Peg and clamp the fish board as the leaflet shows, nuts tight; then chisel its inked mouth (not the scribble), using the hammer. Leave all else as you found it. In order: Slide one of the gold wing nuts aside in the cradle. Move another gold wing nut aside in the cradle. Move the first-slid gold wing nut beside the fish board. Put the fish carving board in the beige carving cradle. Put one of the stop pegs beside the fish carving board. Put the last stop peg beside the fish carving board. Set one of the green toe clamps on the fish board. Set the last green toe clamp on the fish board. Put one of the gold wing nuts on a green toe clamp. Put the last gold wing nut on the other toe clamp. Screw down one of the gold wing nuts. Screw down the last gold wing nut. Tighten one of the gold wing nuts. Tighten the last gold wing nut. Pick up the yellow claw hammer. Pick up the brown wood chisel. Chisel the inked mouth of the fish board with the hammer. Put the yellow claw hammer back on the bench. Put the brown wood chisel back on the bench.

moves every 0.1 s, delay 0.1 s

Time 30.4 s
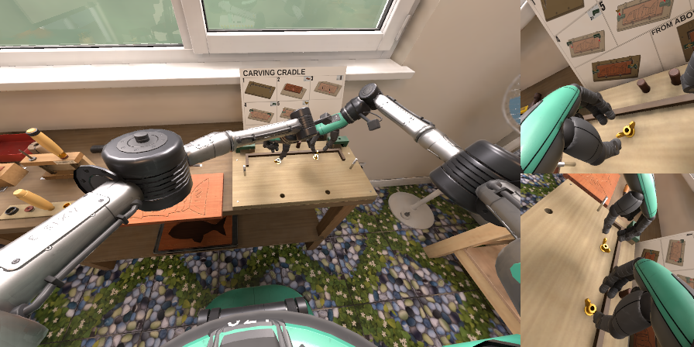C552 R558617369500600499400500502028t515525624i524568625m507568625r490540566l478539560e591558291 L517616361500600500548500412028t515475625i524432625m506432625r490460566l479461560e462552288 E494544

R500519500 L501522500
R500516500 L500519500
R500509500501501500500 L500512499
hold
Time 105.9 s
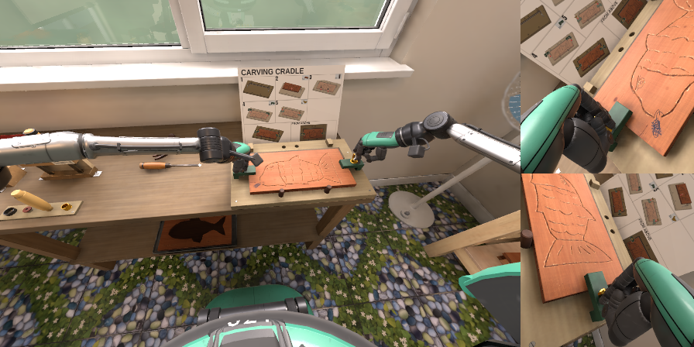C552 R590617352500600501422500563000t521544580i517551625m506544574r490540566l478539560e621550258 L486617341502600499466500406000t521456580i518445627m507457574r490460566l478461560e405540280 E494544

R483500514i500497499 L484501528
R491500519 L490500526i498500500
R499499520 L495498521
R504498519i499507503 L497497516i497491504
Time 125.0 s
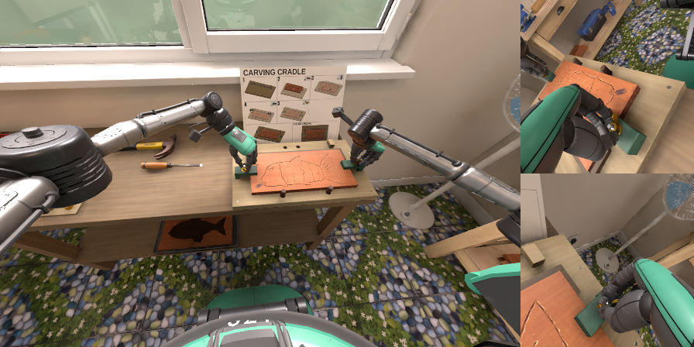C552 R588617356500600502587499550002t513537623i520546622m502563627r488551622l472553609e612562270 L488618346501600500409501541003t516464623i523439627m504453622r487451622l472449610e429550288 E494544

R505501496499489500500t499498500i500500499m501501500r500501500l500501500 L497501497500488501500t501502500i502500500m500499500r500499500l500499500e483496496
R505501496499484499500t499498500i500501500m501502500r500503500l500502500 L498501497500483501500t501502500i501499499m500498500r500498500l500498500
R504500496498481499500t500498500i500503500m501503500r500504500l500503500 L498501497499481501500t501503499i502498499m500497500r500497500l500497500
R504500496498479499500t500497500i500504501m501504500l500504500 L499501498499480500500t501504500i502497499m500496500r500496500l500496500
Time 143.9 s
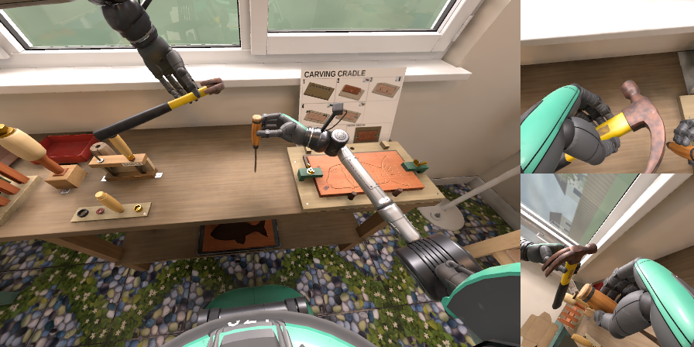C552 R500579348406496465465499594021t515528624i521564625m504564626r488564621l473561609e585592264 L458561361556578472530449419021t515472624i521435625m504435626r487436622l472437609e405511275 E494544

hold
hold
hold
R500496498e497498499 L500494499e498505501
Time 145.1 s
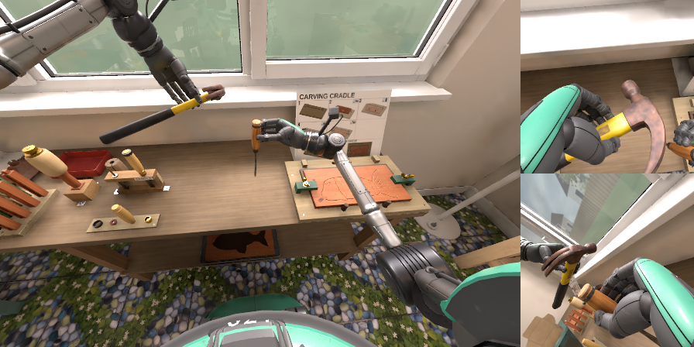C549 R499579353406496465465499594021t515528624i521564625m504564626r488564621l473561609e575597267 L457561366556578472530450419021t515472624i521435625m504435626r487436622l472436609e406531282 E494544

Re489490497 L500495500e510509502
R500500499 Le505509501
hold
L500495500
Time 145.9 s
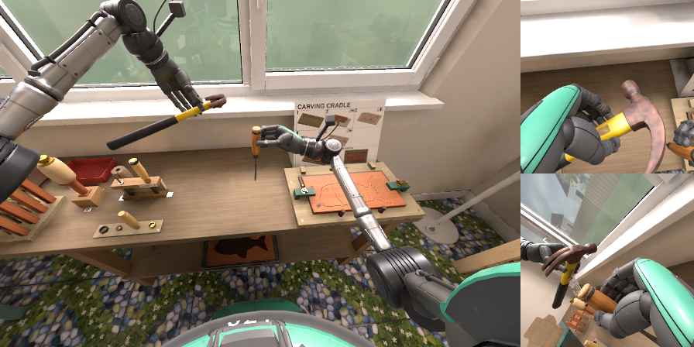C548 R499582355406496465465499594021t515528624i521564625m504564626r488564621l473561609e571598268 L457564368556578472530450419021t515472624i521435625m504435626r487436622l472436609e410540284 E494544

B499500461
Rm500491496r501496499 Lt500476491l501500500 B499499448
B499498438
B498498431
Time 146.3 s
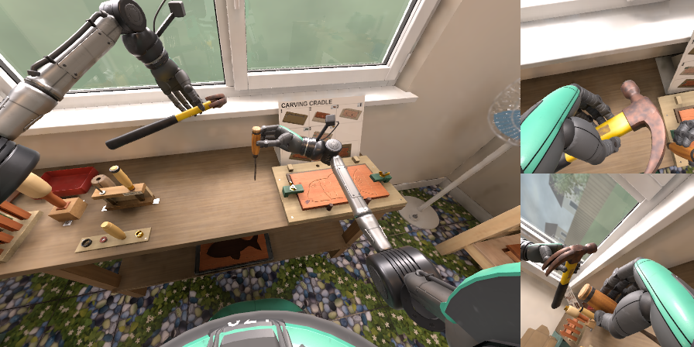C548 R499582355406496465465499594021t515528624i521564625m504564626r488564622l473561609e571598268 L457564368556578472530450419021t516472624i521435625m505435625r487436622l473437609e410540285 E494544

B498499426
Ll499500500 B498499426
B498499430
B498499437
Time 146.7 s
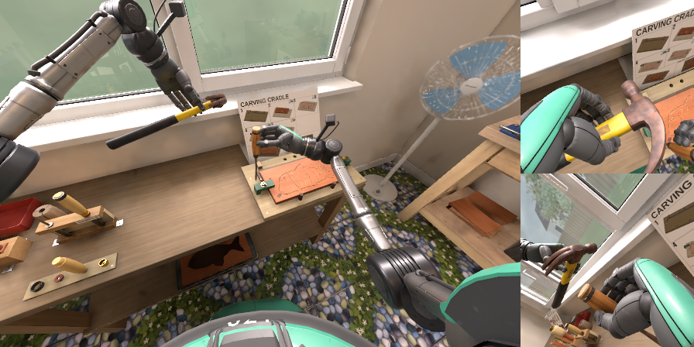C548 R499582355406496465465499594021t515528624i521564625m504564625r488564622l473561609e571598268 L457564368556578472530450419021t516471624i522435625m505435625r487436622l473436609e410540284 E494544

B499499446
B500499459
B500499475
B500499490
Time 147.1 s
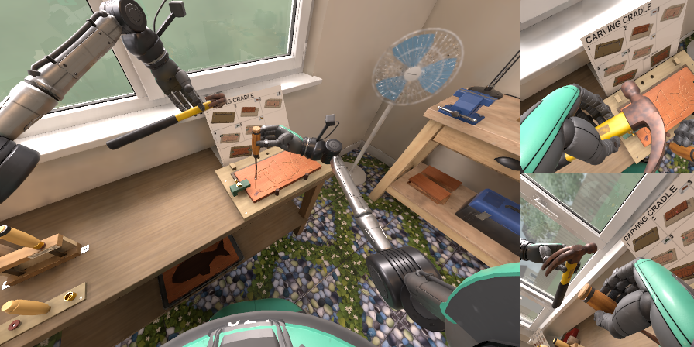C548 R499582355406496465465499594021t515528624i521564625m504564625r488564622l473561609e571598267 L457564368556578472530450419021t516471624i522435625m505435625r487436622l472436609e411540286 E494544

hold
hold
hold
hold
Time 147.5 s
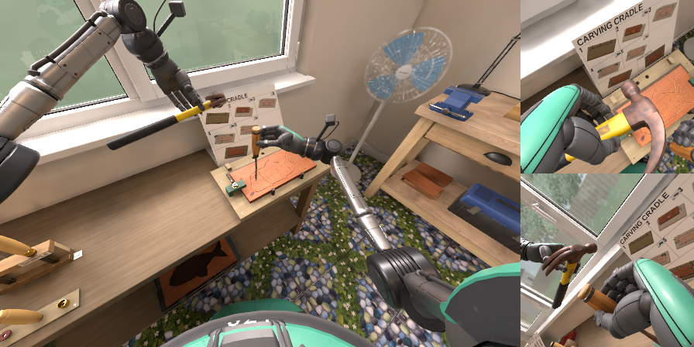C548 R499582355406496465465499594021t515528624i521564625m504564625r488564622l473561609e571598268 L457564368556578472530450419021t516471624i522435625m505435625r487436622l472436609e410540285 E494544

L501497499
R500502499501500500500 L505496495496497497500
R500505499 L510494490492494493500
R500507499502500499500t501525491r500497499 L514493487489492491500
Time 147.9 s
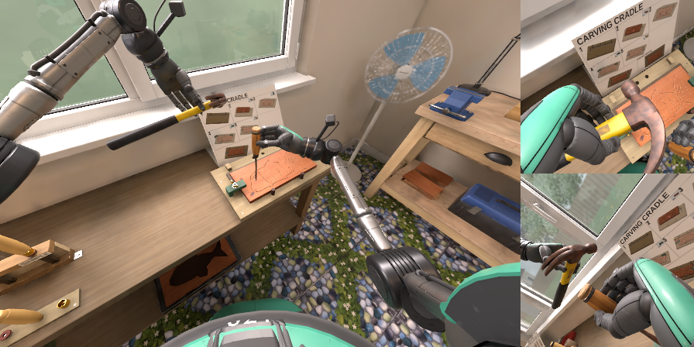C548 R499582355406496465465499594021t515528624i521564625m504564625r488564622l473561609e571598268 L457564368556578472530449419021t516471624i522435625m505435625r487436622l472436609e410540285 E494544

R500508499502501499500 L515491485488491490500m500508497r500505498l501501500
R500508499502501499500 L516491485487490489500
R500509499 L517492484487490489500
R500508499501500499500 L517493484487491489500
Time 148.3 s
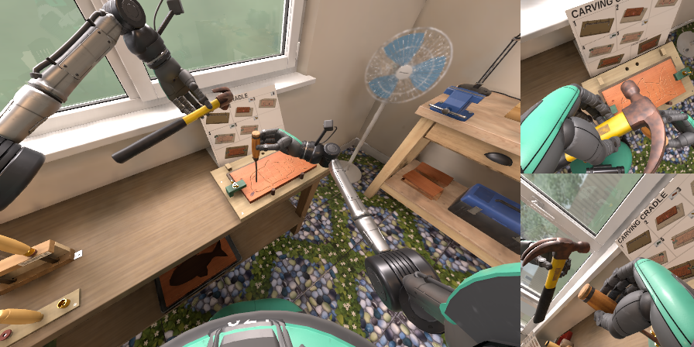C548 R499587355406499466466497594021t515528624i521564625m504564625r488564622l473561609e570599267 L465561362572562468531431435021t516471624i522435625m504435625r487436622l473436609e410542285 E494544

R500507499501500499500 L517492484487491489500
R500507499 L516493484487491489500
R500507499 L517492484487491489500
R500507499 L517493484487491489500
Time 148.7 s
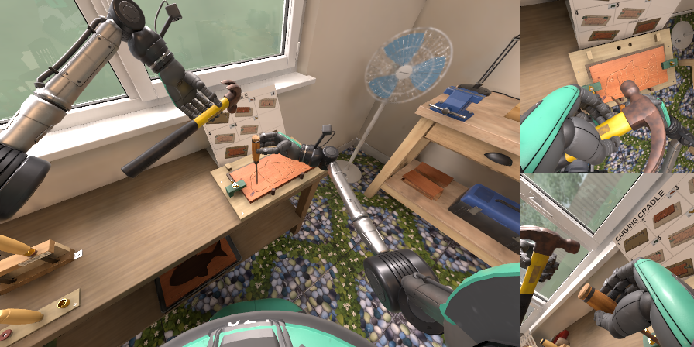C548 R499590355406500466466496594021t515528624i521564625m504564625r488564622l473561609e569599267 L473558356585543469526415454021t516471624i522435625m504435625r487436621l473436609e410546284 E494544

R500506499 L517492483487491489500
R500507499 L517493483487491489500
R500507499 L517493483487490489500e493511493
R500507499 L517493483487490489500
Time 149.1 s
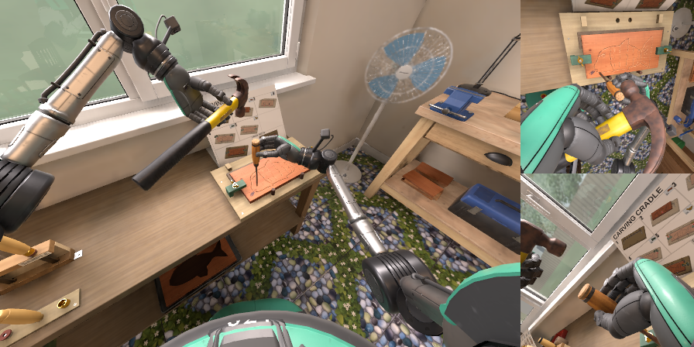C548 R499594355406500466466496594021t515528624i521564625m504564625r488564622l473561609e568600267 L481555349594523476517405474021t516471624i522434625m504435625r487436621l473436609e408552281 E494544

R501506499 L517493483488491490500i499517495l500501500
R501505499 L515493485489493491500
R500504499 L512494488491494492500
L507496493t499477492i499518494
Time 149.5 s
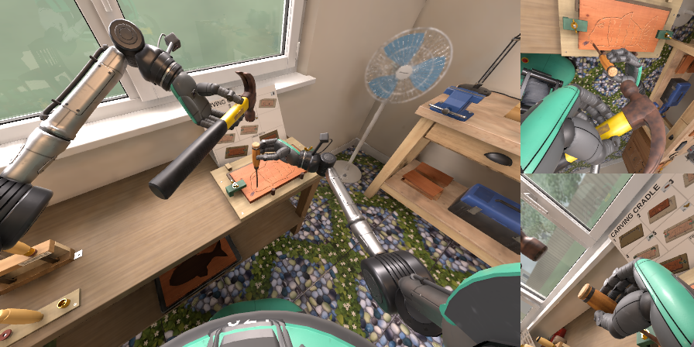C548 R499597355406500466466496594021t515528624i521564625m504564625r488564622l473561609e568600266 L488552343599506486505400494021t516470624i521434626m504435625r487436621l473436609e406557278 E494544

L502498497498499498500t499478492
R500500500
hold
hold
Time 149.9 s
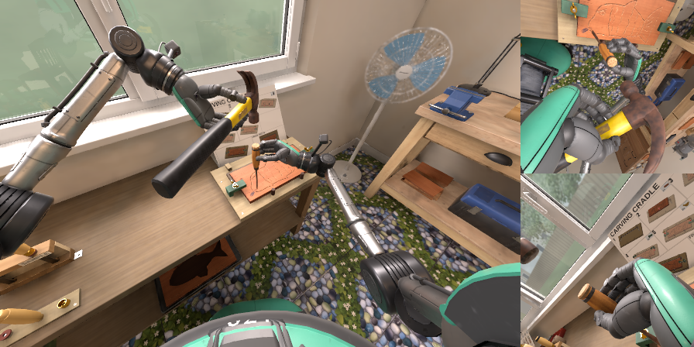C548 R499597355406500466466496594021t515528624i521564625m504564625r488564622l473561609e567600266 L490551342599501490500400499021t516470624i521434626m504435625r487436621l473436609e405559277 E494544

hold
hold
R501498499 L501498499
hold
L501498499t498478493l499501500
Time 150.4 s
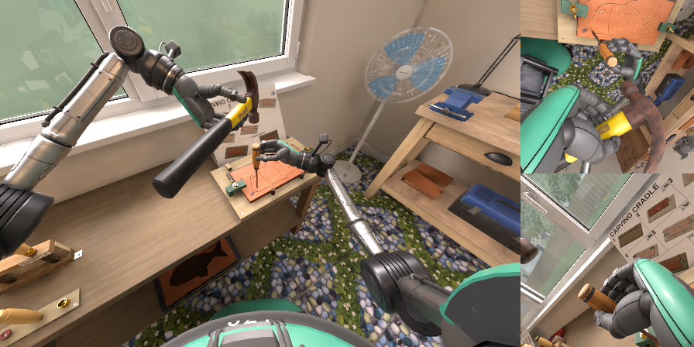C548 R499597355406500466466496594021t515528624i521564625m504564625r488564622l473561609e568600266 L490551342599501489500400499021t516470624i521434626m504435625r487436621l473436609e405559277 E494544

hold
hold
R500502499
R500505499
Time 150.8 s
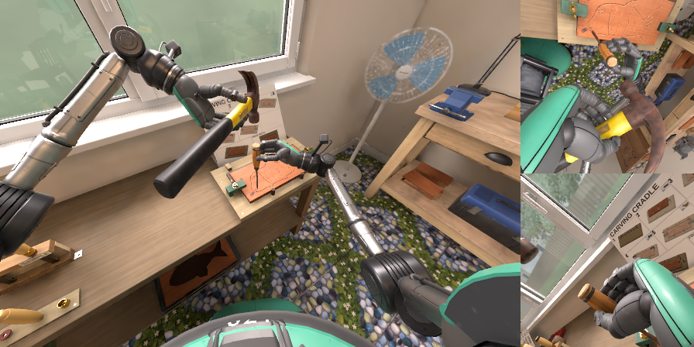C548 R499597355406500466466496594021t515528624i521564625m504564625r488564622l473561609e568600266 L490551342599501490501400499021t516471624i521434626m504435625r487436621l472436609e405559277 E494544

R500506499 Ll501502500
R500505499
R499505499
R499504499
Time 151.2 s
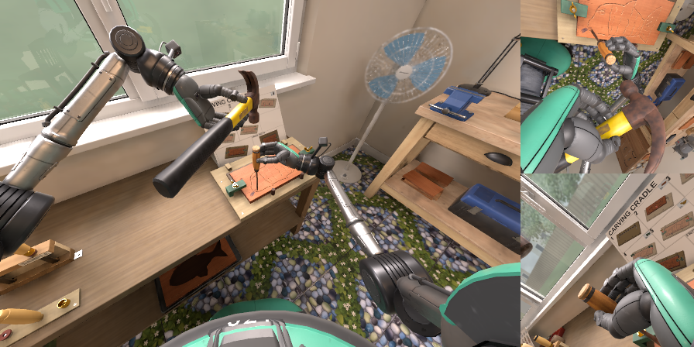C548 R499600355406500466466496594021t515528624i521564625m504564625r488564622l473561609e567600266 L490551342599501489501400499021t516471624i521434626m504435625r487436621l473437610e405559277 E494544

R500502499
Lt497478492r501504499
hold
hold
L501495500
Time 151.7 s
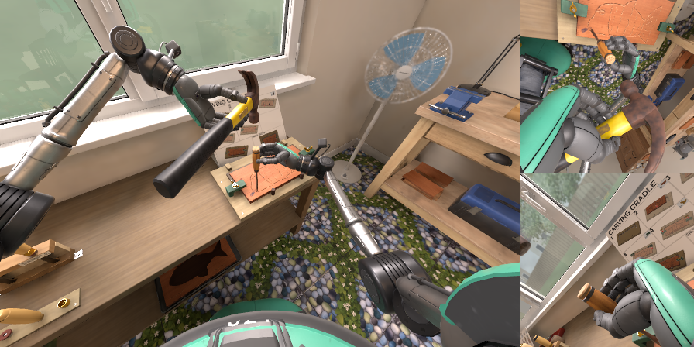C548 R499601355406500466466496594021t516528624i521565625m504564625r488564622l473561609e567600267 L490551342599501490501400499021t516471624i521434626m504435625r487436621l473437610e405559277 E494544

L502491501
hold
L501508500
L500570501
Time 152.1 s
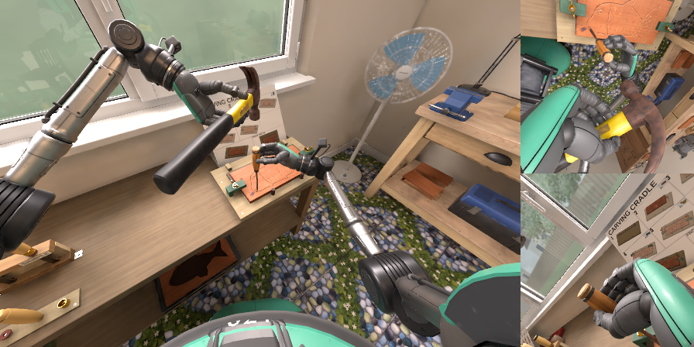C548 R499601355406500466466496594021t516528624i521565625m504564625r488564622l473561609e566600267 L491549342599501490501400499021t516471624i521434626m504435625r487436622l473437610e406558278 E494544

L499613501
L499530500500500500500e498511493
L500412499e499463519
L501400497t506475491i499513495m500507497r500505499l500505499
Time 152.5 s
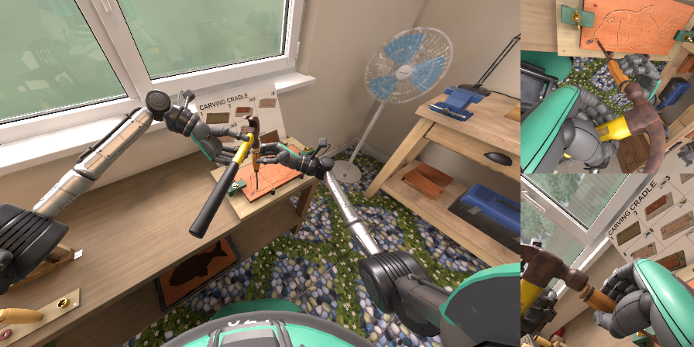C548 R499600355406500466466496594021t516528624i521565625m504564625r488564622l473561609e567600266 L491574342599500489500400499021t511472624i521437625m504435625r487434622l472433610e406568272 E494544

L503459495
L501495499
R499502500 L499510502t500475491i500519494m500509497r501504499
L498570503t498475490i500522492m500510496
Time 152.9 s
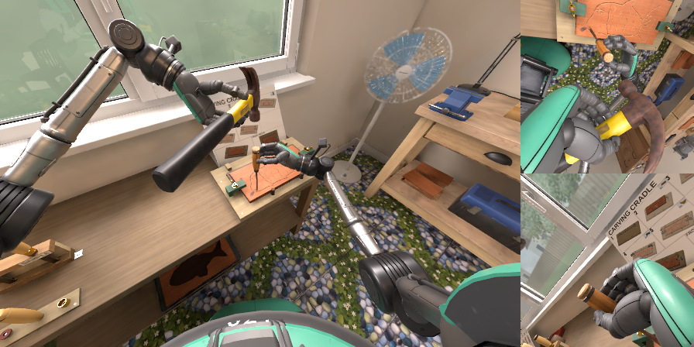C548 R499600356406500466466496594021t516528624i521565625m504564625r488564622l473561609e566600267 L491549342599501490501400498021t517470623i520433626m504434625r487436622l472437609e405558278 E494544

L499613501t498474490i500523492l501501500
L500530499t498473490i499521493
L501412498t497475490e500464518
L501399498t507472490i499514495m501508497l500505499
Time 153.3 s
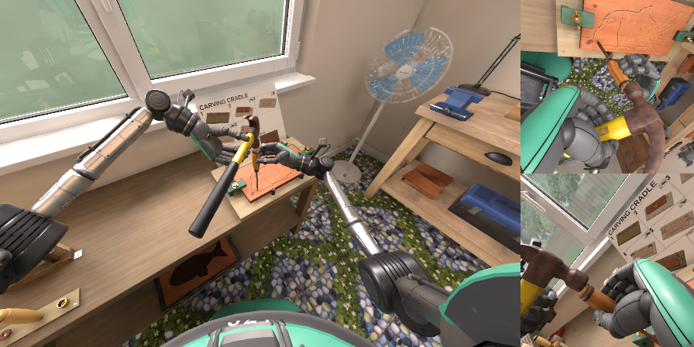C548 R499600355406500466466496594021t516528624i521565625m504564625r488564622l473561609e567600266 L491574342599500489500400499021t510472624i522437625m504435625r488434622l473433610e406568272 E494544

L502457496
Lt504474491r500503499
L499511501t501475491i499518494
L499570503t498476491i498521493m500509497r500504499
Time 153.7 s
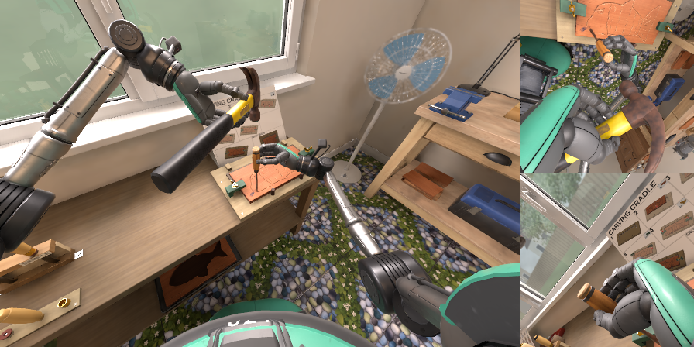C548 R499601356406500466466496594021t516528624i521565625m504564625r488564622l473561609e566600267 L491549342599501490501400498021t516470624i522434626m504435625r488436622l473437609e405558279 E494544

L499613502
L499530499
L500412498t498477491i500519493l500502500e499464518
R501502499 L502399498t508474491i500514495m500508497l501504499
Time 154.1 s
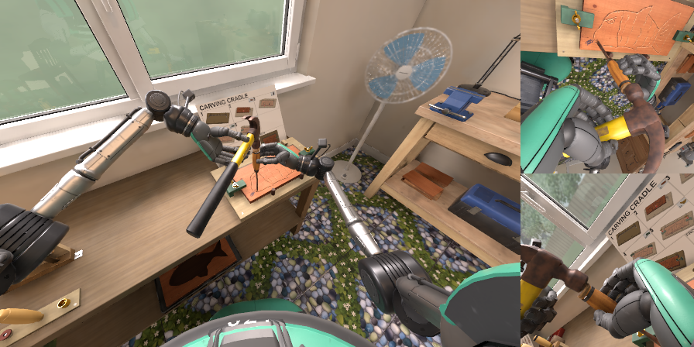C548 R499601356406500466466496594021t516528624i522565625m504564625r488564622l473561609e567600267 L491578343599500489500400499021t511473624i520437625m504436625r487435622l472434610e406569272 E494544

L502458496t504475491i500516494l500501500
Lt502474491i500516495
L499510501t500476491i500518494l500501500
L499570503t499476491i500520494l500502500
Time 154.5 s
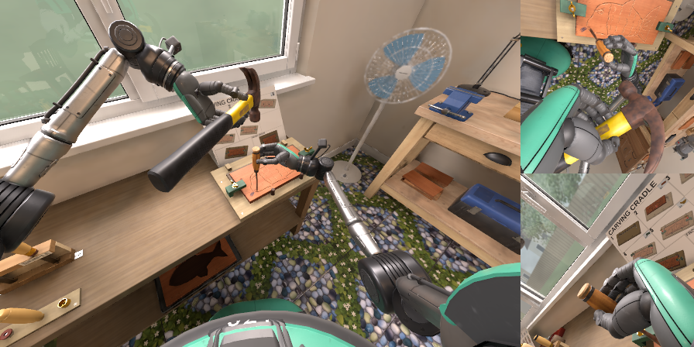C548 R499601356406499466466496594021t516528624i522565625m504564625r488564622l473561609e566600267 L491549342599501490501400498021t515470624i520434626m503435625r488436622l472437609e405558278 E494544

L500613502
R500503499 L500530499
L500412498t498477492i500519494m501508497r500505498l500503499e499464519
Rt498525491i499485495 L501400498t508475491i499514495r500506498l501505499
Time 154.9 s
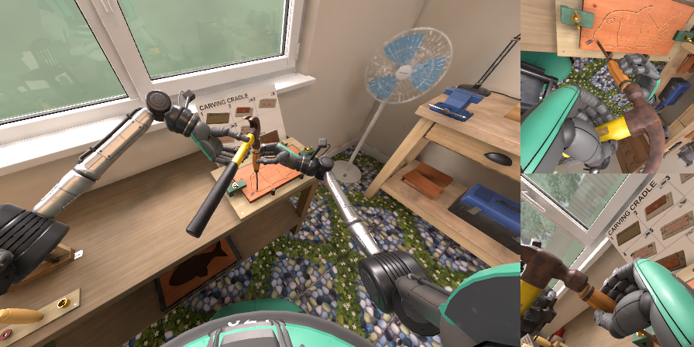C548 R499601356406500466466496594021t516528624i522565625m504564625r488564622l473561609e567600266 L491574342599500489500400499021t510472623i521437626m503435625r487434623l472433610e406569272 E494544

L502458496t503476491i499516494
hold
L499510502t500477492i500518494r501502499l500502500
L499570503t499476492i500521493m501509497r501503499
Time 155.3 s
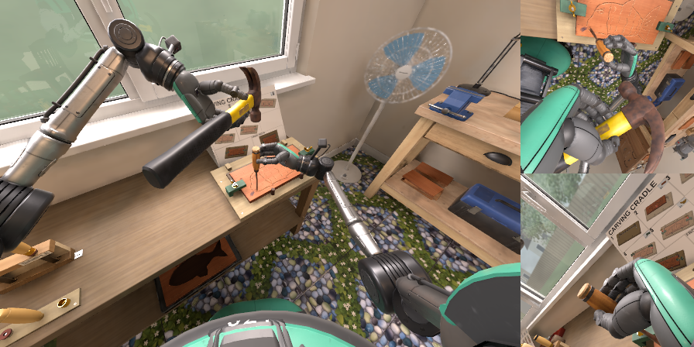C548 R499601356406499466466496594021t516528624i522565625m504564625r488564622l473561609e566600267 L491549342599501490501400498021t515470623i520433626m504435625r487436622l473437609e405558278 E494544

L499613502t499475491
L500530499
L500412498t498476491i499519493r500503499l501503499e500464518
L501400498t507474491i499514495m500508497l500506499
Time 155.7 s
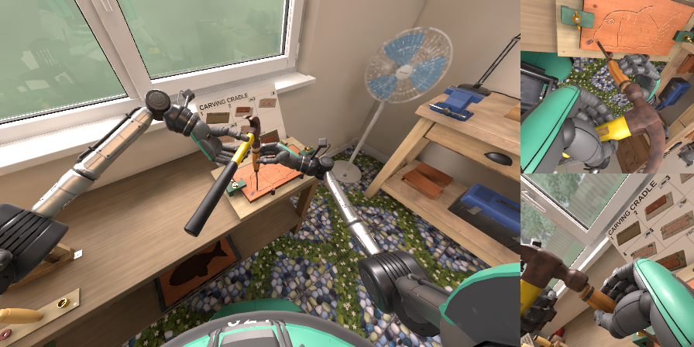C548 R499601356406499466466496594021t516528624i522565625m504565625r488564622l473561609e567600267 L491578342599500489500400499021t511473624i521438625m505436625r488435622l473435610e406568273 E494544

L502458497
L501496499t503475492r500502500l499500500
L499510501
L499570503t499477492i499519494r500503499l500501500
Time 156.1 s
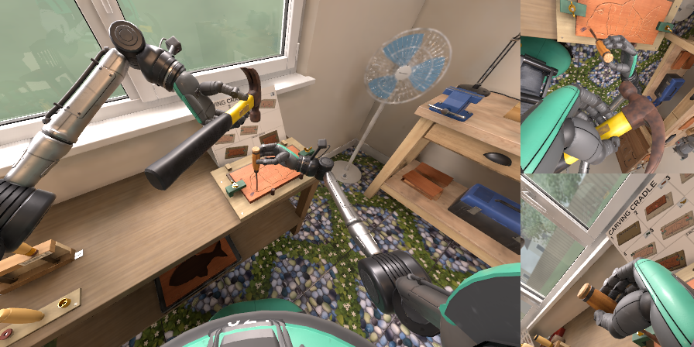C548 R499601356406499466466496594021t516528624i522565625m504565625r488564622l473561609e566600267 L491549342599501490501400498021t515471624i521434626m504435625r488436621l472438609e405558279 E494544

L499613502
L500530499t498476491l501502499
L500412498e499464519
R501503499 L501400498t508475491i500514495m500508497l501505499
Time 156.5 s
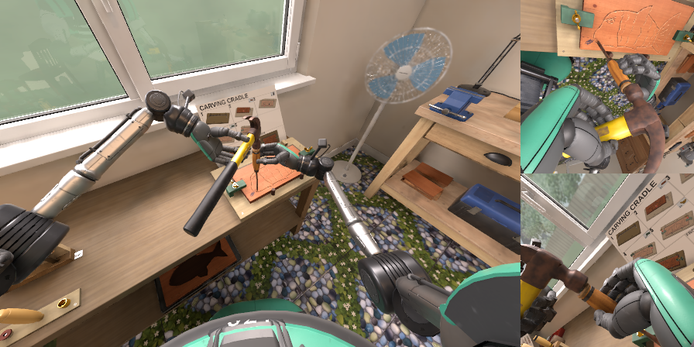C548 R499601355406499466466496594021t516528624i522565625m504565625r488564622l473561609e567600267 L491574342599500489500400499021t510472624i521436625m504435625r487434622l472433610e406569272 E494544

L502459497t504476491i500516494r501503499l500501500
L501496499
L499510502t500477492i499518494
L499570503t499476491i499521493m500509496
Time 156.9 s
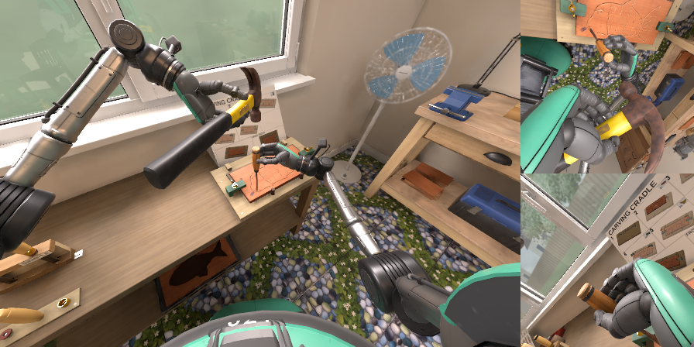C548 R499601356406499466466496594021t516528624i522565625m504565625r488564622l473561609e566600267 L491549342599501490501400498021t515470623i521433626m504435625r488436622l473437609e405558278 E494544

L499614502
L499530499
L500412498t499476491i500520493m501509497l500502500e500464519
L502400498t508473491i500515495l501504499e500457522
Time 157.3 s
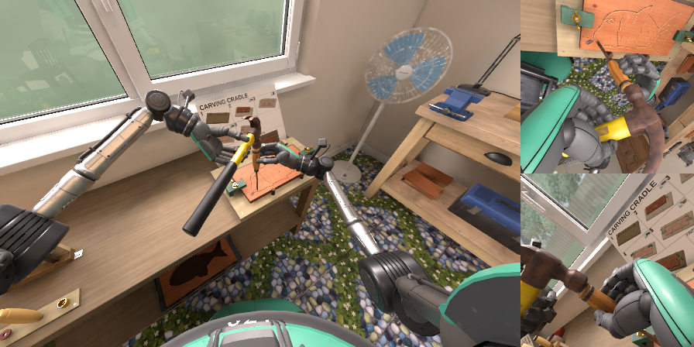C548 R499601356406499466466496594021t516528624i522565625m504564625r488564622l473561609e567600267 L491574342599500489500400499021t509472623i520437625m504435625r488433622l472432610e406569272 E494544

L502458496i500517494r500503499l500502500
hold
Lt501475491l500501500
hold
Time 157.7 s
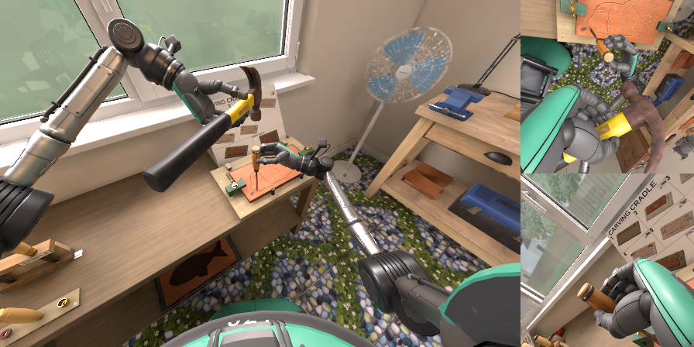C548 R499601356406499466466496594021t516528624i522565625m504565625r488564622l473561609e566600267 L491549342599501490501400498021t515470624i521434626m504435625r488435622l473437610e405558278 E494544

hold
L501499500t499476491i500520494
L501499501
hold
